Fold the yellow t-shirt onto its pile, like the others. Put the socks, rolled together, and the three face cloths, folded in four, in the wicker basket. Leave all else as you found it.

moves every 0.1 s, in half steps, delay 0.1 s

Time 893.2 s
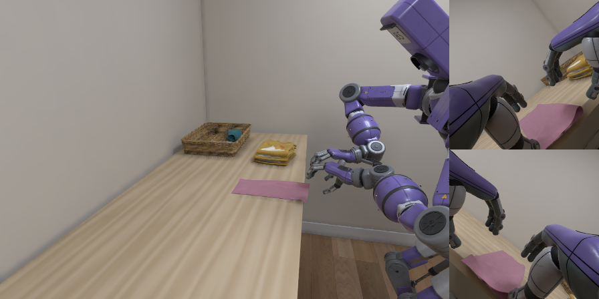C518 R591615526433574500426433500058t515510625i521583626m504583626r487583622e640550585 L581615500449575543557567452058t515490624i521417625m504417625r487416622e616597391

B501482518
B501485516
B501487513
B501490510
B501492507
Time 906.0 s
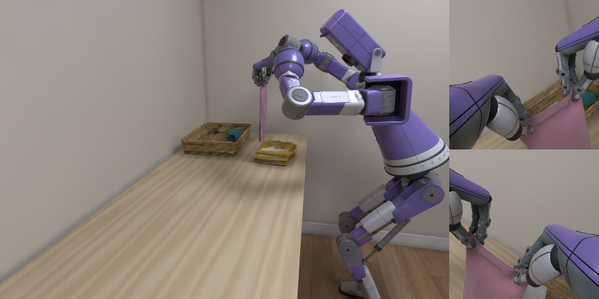C518 R546534630475594477403477508000t516536626i524549625m506551627r487547622e638516686 L539534605492594533585524454000t515464625i519449626m505452626r488453622e562545521

B520468499
B518471499
B516473499
B515475499
B514477499
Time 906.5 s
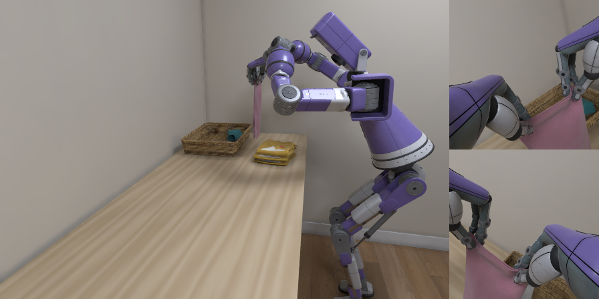C518 R542534649475594477403477509000t516536626i524549625m506551627r487547622e633516705 L534534624492594533585524454000t515464625i519449626m505452626r488453622e557545540

B512480500
B510484500
B508488500
B506490499
B503493500
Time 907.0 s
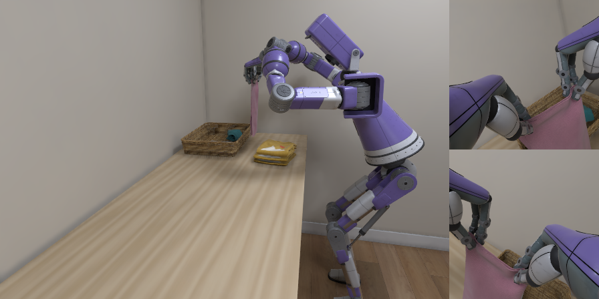C518 R539534661475594477403477509000t516536626i524549625m506551627r487547622e631516716 L532534635492594533585524453000t515464625i519449626m505452626r488453622e554545551

hold
hold
hold
hold
hold
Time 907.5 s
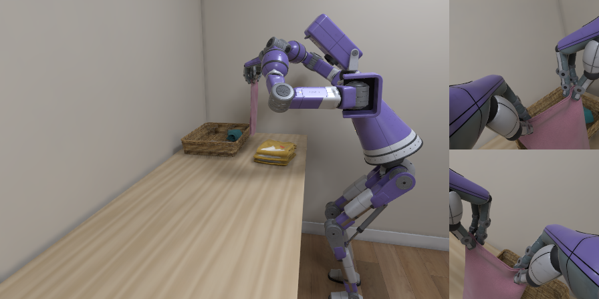C518 R539534662475594477403477509000t516536626i524549625m506551627r487547622e631516718 L532534637492594533585524454000t515464625i519449626m505452626r488453622e554545553

hold
hold
hold
hold
hold
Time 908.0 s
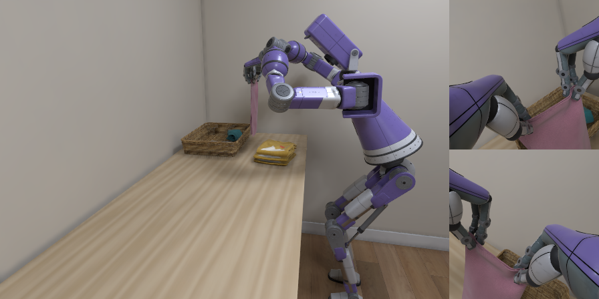C518 R539534662475594477403477509000t516536626i524549625m506551627r487547622e631516718 L532534637492594533585524454000t515464625i519449626m505452626r488453622e554545553

hold
hold
hold
hold
hold
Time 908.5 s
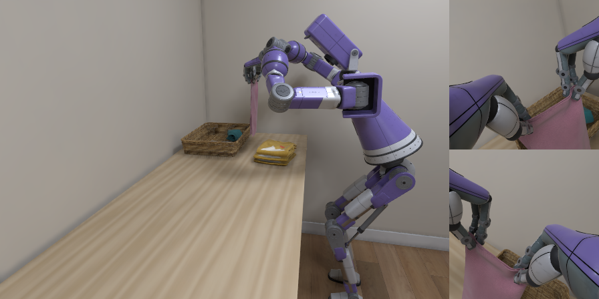C518 R539534662475594477403477509000t516536626i524549625m506551627r487547622e631516718 L532534637492594533585524454000t515464625i519449626m505452626r488453622e554545553

hold
hold
R495500504 L495500504
R488500509 L488500509
R480502516 L480500516500498500500
R473502520500498500500 L475502521
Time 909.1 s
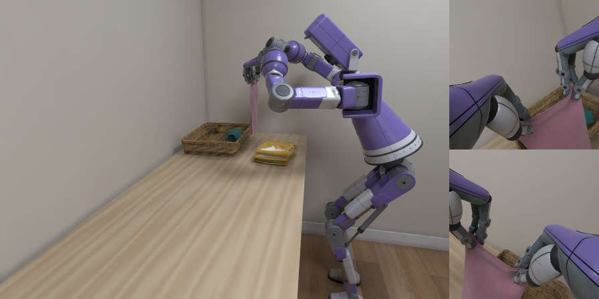C518 R538534663475594477403477509000t516536626i524549625m506551627r487547622e630516718 L531534638492594533585524453000t515464625i519449626m505452626r488453622e554545554

R470502522 L472502521500498500500
R470502522 L472502521
R471502520501500503500 L471502520502498501500
R472502519 L472502519
R471502520 L472502519501498503500
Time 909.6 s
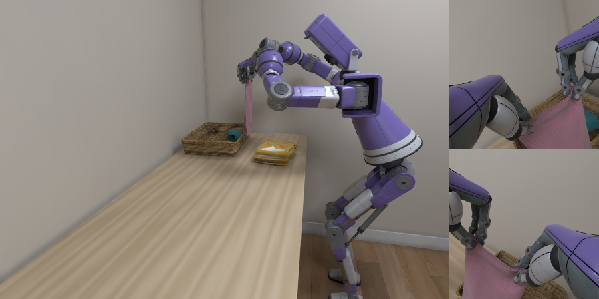C518 R531534668475594477403477508000t516536626i524549625m506551627r487547622e627518717 L524534643491594533586524455000t515464625i519449626m505452626r488453622e554544559

R469504519499500502500 L472504519
R470506518e488502493 L470506518
R468506517501500503500e488502493 L469506515501498503500
R469508515e486502492 L470508513
R469512510501500503500 L469510510
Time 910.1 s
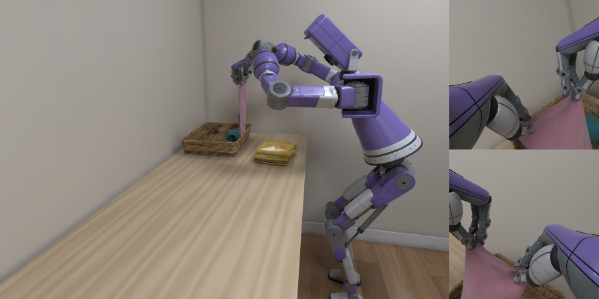C518 R523535673474594477403475508000t516536626i524549625m506551627r487547622e623519715 L515535648490594533586525456000t515464625i519449626m505452626r488453622e554544563

R468516508501500503500 L467516510501500503500
R468516508503500504500 L468516508
R469518506503502504500 L471520507500498504500
R475522504 L475522504500498504500
R482528504503500504500 L482528504
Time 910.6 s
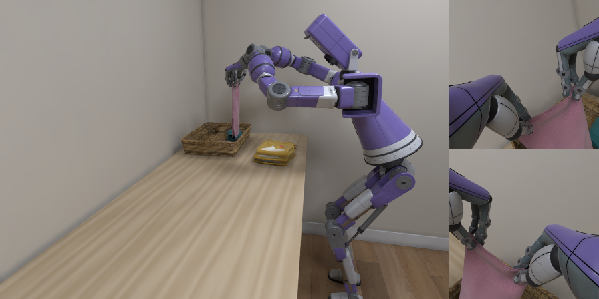C518 R514539676472593478404473508000t516536626i524549625m506551627r487547622e618521713 L507539650487593533586527456000t515464625i519449626m505452626r488453622e554545565

R487532502503500504500 L487532502501500503500
R492536502 L492534502500500504500
R495536502501500503500 L495536502
R492534502503500504500 L492534502501500503500
R489534503 L489534503501500503500
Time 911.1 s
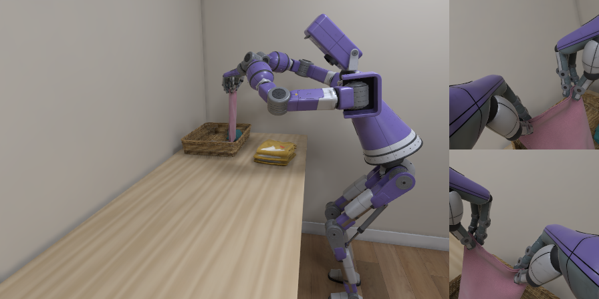C518 R511548676470593480405471507000t516536626i524549625m506551627r487547622e617525713 L504547651484593533585530457000t515464625i519449626m505452626r488453622e554551565

R485532503502502501500e495508497 L485532503500498504500e500512496
R481532506503502504500e495506497 L481530506
R478526506 L478528506500500504500
R477526508501500503500 L477526508500500504500
R476524507501500503500 L474524506
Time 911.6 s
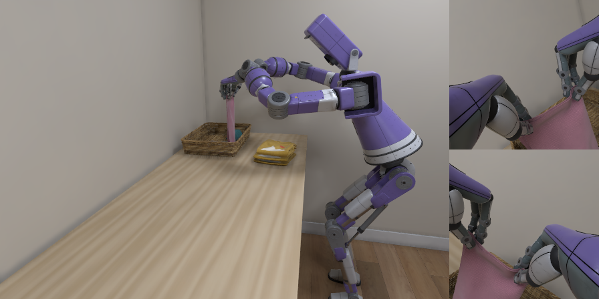C518 R507556678467593482406468508000t516536626i524549625m506551627r487547622e615528713 L500555652481593533584532457000t515464625i519449626m505452626r488453622e554554564

R474522506502500505500 L474522506503498504500
R478516506 L478518506
R484512505501502503500 L484512505501500503500
R491504504 L492504502
R497502501 L497502501
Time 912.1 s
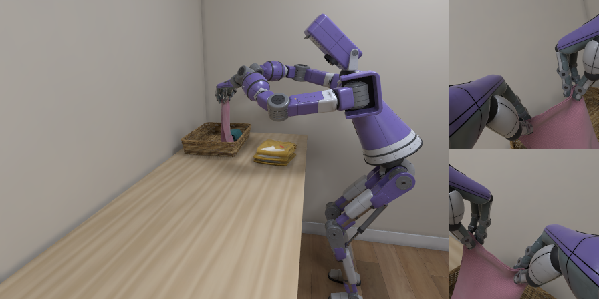C518 R501561679464592483407465508000t516536626i524549625m506551627r487547622e611531711 L494561654479592534584535458000t515464625i519449626m505452626r488453622e555557566

hold
hold
hold
hold
hold
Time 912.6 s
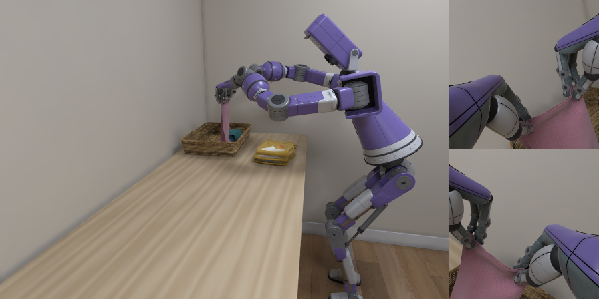C518 R500561680464592483407465508000t516536626i524549625m506551627r487547622e611531711 L493561654479592534584535458000t515464625i519449626m505452626r488453622e555557566

hold
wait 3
R495502502501500503500 L492500502501500503500
R487504502502500505500 L484500505502500505500
R479508505503502506500 L476502507502500508500
R473510508504504509500 L467506510501498510500
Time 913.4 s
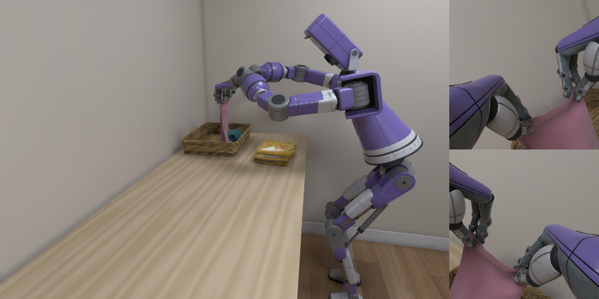C518 R499561680462591484408463508000t516536626i524549625m506551627r487547622e611532711 L491561655476591534583537458000t515464625i519449626m505452626r488453622e555557567

R470514509503504511500 L465508510503498511500
R470514509503504511500 L465508510503500511500
R471516507503504511500 L465510510502500513500
R469516506505506512500 L465510510502498513500
R470518509505506512500 L465512510504498514500
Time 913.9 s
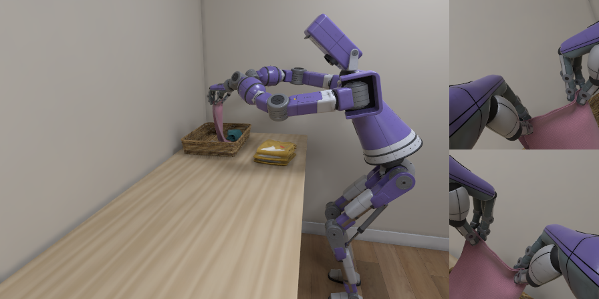C518 R491565682453588488412454510000t516536626i524549625m506551627r487547622e607536708 L481563657467588536579546459000t515464625i519449626m505452626r488453622e555558571

R470518509504506514500 L466514509505500512500
R473520508504506514500 L468518508505500512500
R474522506504506514500 L470520509504498514500
R473522508505506512500 L470522509504498514500
R473524508505506512500 L470524509505498512500
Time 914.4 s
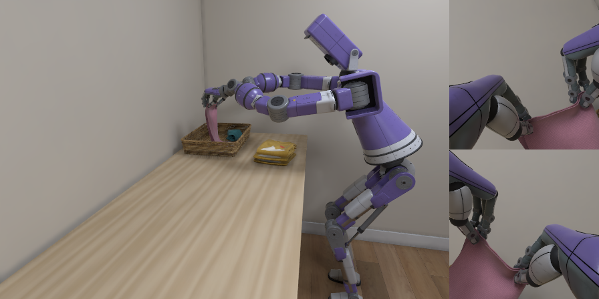C518 R483570684443582494418444513000t516536626i524549625m506551627r487547622e603543704 L473567660458582538574556462000t515463625i519449626m505452626r488453622e556560575

R474526506503506511500 L473528508503498511500
R476528507502504508500 L477530505501498510500
R476530507502504508500 L481532506502498508500
R476530507503504506500 L481534506502498508500
R477532505504502505500 L484534505
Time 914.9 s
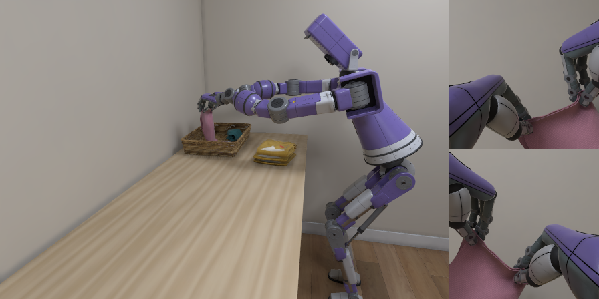C518 R476577686437578499423438515000t516536626i524549625m506551627r487547622e599551699 L466574662450577540569563464000t515463625i519449626m505452626r488453622e558563580

R478530506504502505500 L484536505500500504500
R479530505503502506500 L486538504500500504500
R481530506 L486536504500500504500
R484532505503500504500 L489538503500500504500
R486532504 L492536502
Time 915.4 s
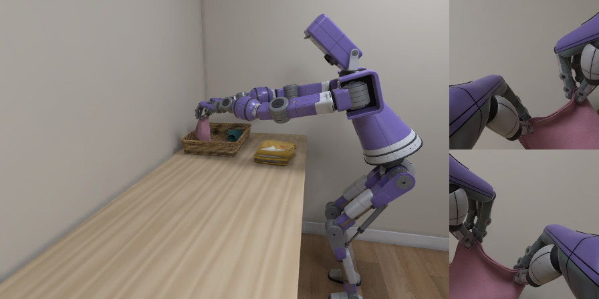C518 R470585688434575502426434514000t516536626i524549625m506551627r487547622e595558691 L462584663447575540567566465000t515463625i519449626m505452626r488453622e560564587

R495534502501500498500 L498538499500500500500
R504530497498500495500 L505534498498500495500
R514524496494500490500 L515526494498500487500
R522518494493498485500e503468524 L522518494495500484500
R525514496493496480500e506452526 L527516492493502480500e489506462
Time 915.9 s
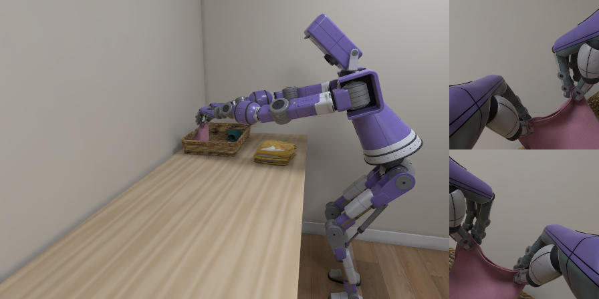C518 R471593687437578500423438515000t516536626i524549625m506551627r487547622e593561688 L463592663451578539570562464000t515463625i519449626m505452626r488453622e562565589

R527514497494496478500 L529514493494502478500
R525518496493496480500 L527514492494502478500
R524516493493494480500 L527518492494504478500
R524516493494494478500 L524518493493504480500
R525514496494494478500 L524516493494502481500
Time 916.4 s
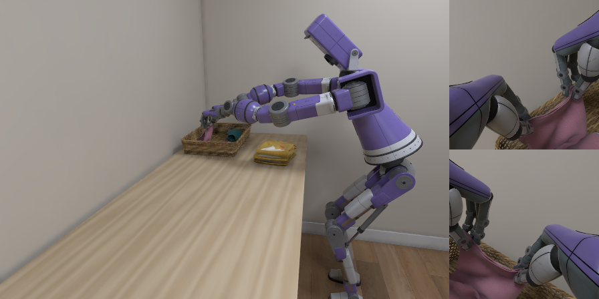C518 R478597686452587493413453514000t516536626i524549625m506551627r487547622e594550693 L471597660467588535579546459000t515463625i519449626m505452626r488453622e559567581

R526516494493494480500 L524514493493502480500
R524516493493494480500 L524516493493502480500
R523516492494494478500 L521514495494502481500
R522514494494492478500 L521514495494502481500
R519510494495492484500 L516510495494502485500
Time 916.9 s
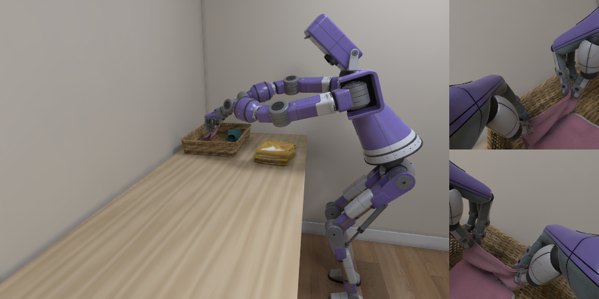C518 R485601684470594485405471512000t516536626i524548625m506551627r487547622e595547694 L478601659483594530585529456000t515463625i519449626m505452626r488453622e559566580

R514508496497494489500 L513508498495502488500
R506504497498498495500 L505504498
hold
hold
hold
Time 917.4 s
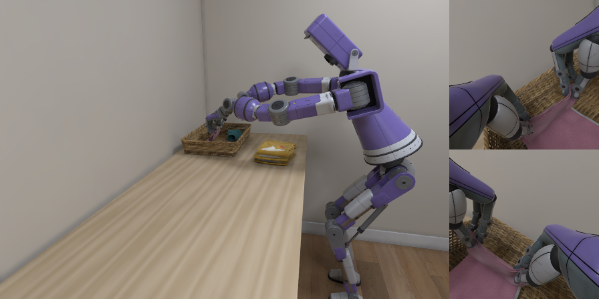C518 R487603683477596483403478509000t516536626i524548625m506550627r487547622e595549694 L480603658490596528586522454000t515463625i519449626m505452626r488453622e559565581

R503504499 L505504498499498497500
R504510500501498498500 L508508498
R509518500499496497500 L514514496500496496500
R510522499499496497500 L518518496499496493500
R510526499499496497500e504506502 L519522494499496493500
R510526499500496496500 L518522496499494493500
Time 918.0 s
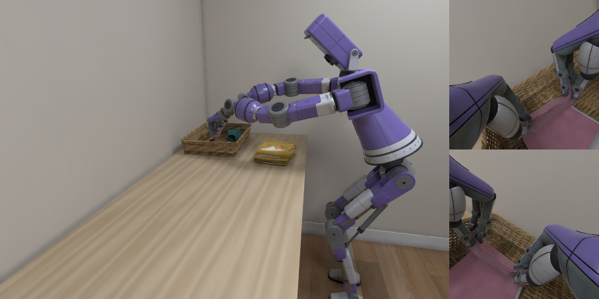C518 R489606683478596482402479507000t516536626i524548625m506551627r487547622e596550695 L483605657493596527588519456000t515463625i519449626m505452626r488453622e559567579

R508528498500496496500 L518524496500494491500
R508528498500496496500 L517524498500494491500
R505528498500494496500 L515524497499494493500
R504528500500494496500 L514524499498492495500
R503524499 L510520499498494495500
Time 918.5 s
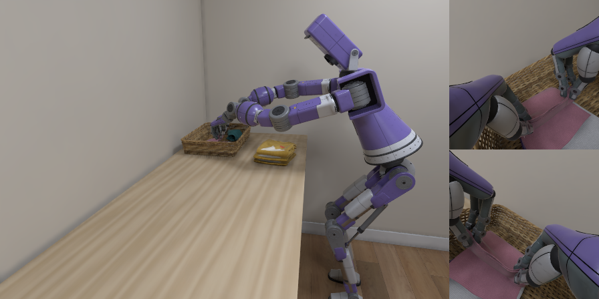C518 R491613682483597481402483503000t516536626i524548625m506550627r487547622e595554694 L488611656498596527591513461000t515463625i519449626m505452626r488453622e560571576

R503516499499498497500 L507514499500496496500e499500497
R502508501
R500504500
hold
hold
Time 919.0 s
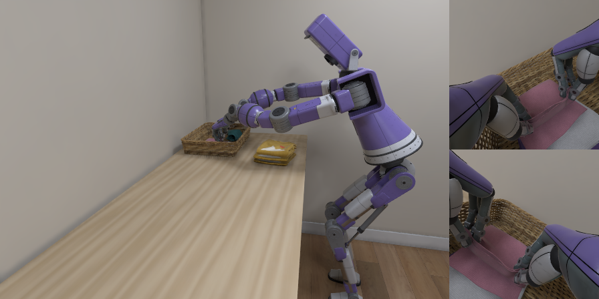C518 R492617682485597481401485501000t516536626i524548625m506550627r487547622e595557692 L489615656500596527593510464000t515463625i519449626m505452626r488453622e560572576

hold
Lt503477491
Rt501520492i496493497m499496496r500505500 Lt502484494i501508497m499502498r499495500
Rt500504497i497506500m498507498r499515501 Lt501498498i502495500m499490500r499485501
Rt499493498i498516501m499514499r500516500 Lt500508500i501486500m499485500r500483500
Rt500490499i499516499m499514499r501511499 Lt500511500i500485500m500486500r501489499
Rt500489500i499514499m500510500r501507499 Li500488500m500489500r501493499
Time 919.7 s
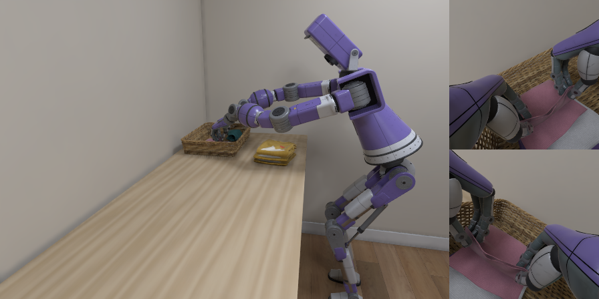C518 R492617682485597481401485501010t515535624i521559626m504560625r487561622e595557692 L489615656500596527593510464010t515466624i521441626m504441626r487438622e560572576

Rt500495500i500505500 Lt500504500i500496500m500495500r500496500
Rm500501500r500503500
hold
Ri500499500
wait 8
R500492500 L500494500
R500484500 L500484500
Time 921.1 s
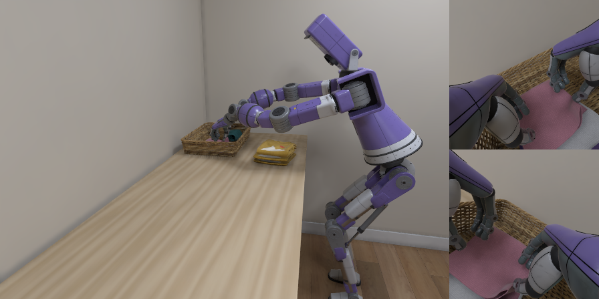C518 R492617682485597481401485501024t515527624i521566626m504566625r488567621e595557692 L489615656500596527593510464024t515473624i521433626m504434626r487433622e560572576

R500474500 L501472498
R502468501 L501468498
R500462500 L500466500
R500464500 L502464501
R500464500 L502462501
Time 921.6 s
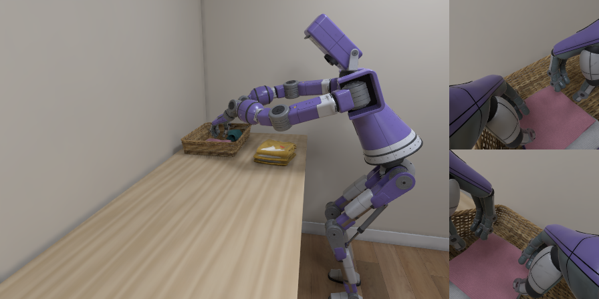C518 R492610682485597481401485501024t515527624i521566626m504566625r488567621e596553694 L489608656500596527593510464024t515473624i521433626m504434626r487433622e559570575

R503464499 L503464499
R504462500 L503464499
R505464498e506470510 L504464497
R505464498 L505464498
R505466498 L507466499
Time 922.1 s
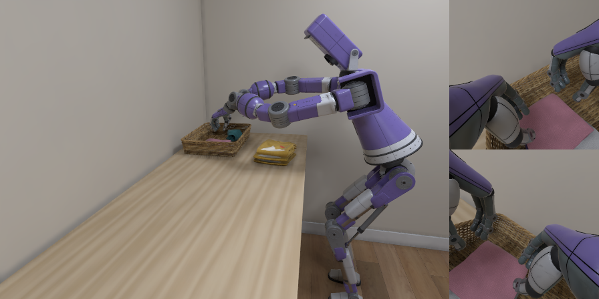C518 R492601682485597481401485501024t515527624i521566626m504566625r488567621e597547697 L490598656500596527593510464024t515473624i521433626m504434626r487433622e558566574

R505472498 L505472498
R505480498 L503480499
L503490499
hold
R500500500
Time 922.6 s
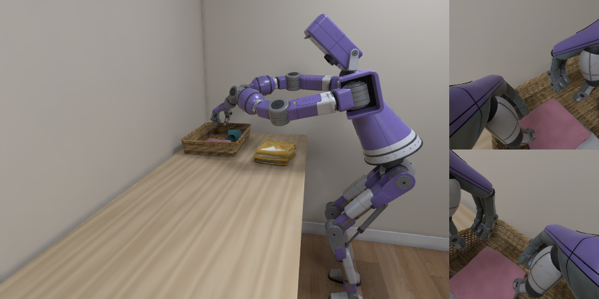C518 R494594682485597481401485501024t515527624i521566626m504566625r488567621e598542699 L491592656500596527593510464024t515473624i521433626m504434626r487433622e557564573

hold
R502498501t500497500i500503500m500503500r500504500 L501500498t500502500i500498500m500498500r500498500
R510490503502502501500t500491500i500509500m500509500r500509500 L506492494499500502500t500508500i500492500m500492500r500492500
R520478504t500486500i500514500m500514500r500513500 L511482488t500513500i500487500m500487500r500488500
R534464505502506501500t500483500i500517500m500517500r500516500 L520468479496500503500t500517500i500484500m500484500r500484500
R545456506502508501500t500482500i500517500m500517500r500517500 L527462471495500504500t500518500i500483500m500483500r500482500e493486459
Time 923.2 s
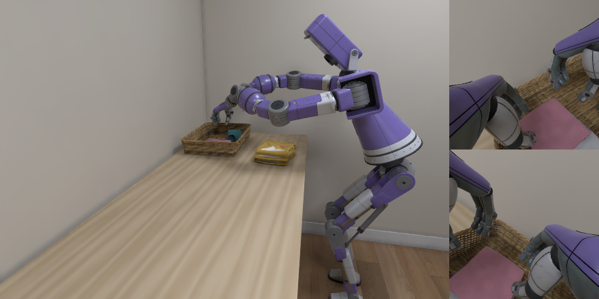C518 R496592682484597482401484502041t515519624i521575626m504575625r488575621e600540701 L492590654499596526593511464038t515480624i521426626m504426626r487426622e556564571

R549452506504508500500t500482500i500517500m500517500r500518500 L533458468495502504500t500518500i500483500m500483500r500482500
R551454507503508499500t500483500i500516500m500517500r500515500e545446529 L535460465496502503500t500517500i500483500m500482500r500483500
R552456506503506499500t500486499i500511499m500515500r500512500e543452526 L535460465496500503500t500516498i500488499m500484499r500485500
R554458505503506499500i500508498r500508500e547458526 L536462463496500503500i500491498r500490500
R557460504503506499500t500496499r500506500e548462524 L537464461496502503500
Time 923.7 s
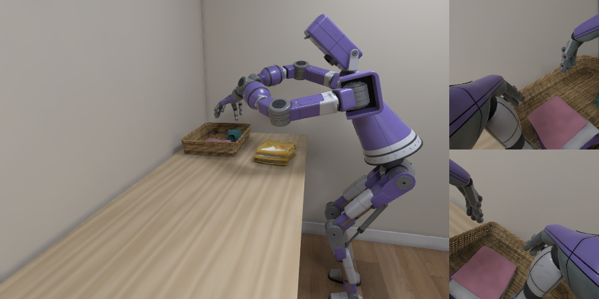C518 R508581684482597485402483508095t515491624i521602625m504602625r488601622e612526710 L501580646495597523592513463094t515507624i521398626m504398626r487398622e555561560

R559466505503506499500 L540468456495502502500
R560470503504506500500 L544470453495500502500
R559472500503506499500e548498529 L546472454495500502500
R557474499503506499500 L544476453495502502500
R556476501503506499500 L544478453
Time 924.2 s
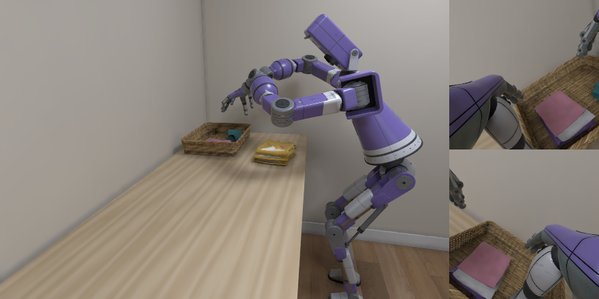C518 R523571685481598489403482514096t515487623i521606624m504606625r488607622e625520717 L512572634492598519591515462096t515512623i521394624m504394625r487393622e556559549

R557478499503504499500e543506521 L544478453496502500500
R558478498504504497500e541510520 L545478452495502502500
R557482497504504497500 L545480452
R555480496503504499500 L545482452496502500500
R555484496503504499500e537512516 L546484450496502500500
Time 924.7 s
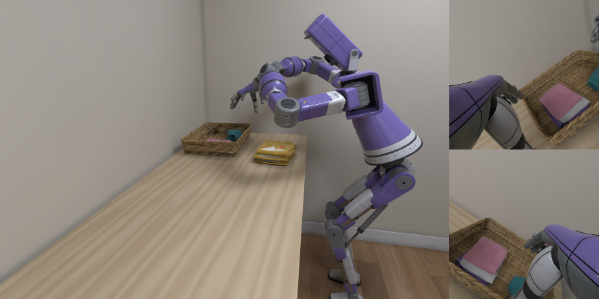C518 R538566685480598493403482518096t515487623i521606624m504606625r488607622e637521722 L523566622490598516590515460096t515512623i521394624m504394625r487393622e558557537

R554486498504502497500e533514514 L547484451
R554488498504502497500e532516513 L547488451496500500500
R553490495504502497500e530518512 L545490452496502500500
R551494494e529514509 L545492452496502500500
R549496493502502496500e526518510 L544494453
